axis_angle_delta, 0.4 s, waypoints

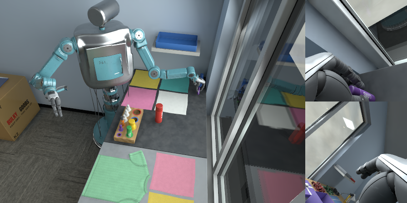R 558 -350 383, 74 7 -67, 66 6 74, 96, tips 15 -12 123, 21 106 124, 4 106 125. L 300 696 52, 0 0 -100, 0 -100 0, 13, tips 15 -31 125, 21 -57 126, 4 -61 125. Base. Camera 1444 -196 1193, -68 28 -68, 36 93 2

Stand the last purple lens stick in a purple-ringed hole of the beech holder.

right thumb: 0.0 0.0 0.0; index: 0.0 0.0 0.0
left position: 0.0 0.0 0.0; gripper: 0.0; thumb: 0.0 -0.9 -0.2; index: 0.0 0.2 -0.2; middle: 0.0 0.3 -0.1
base: 0.0 0.0 0.0
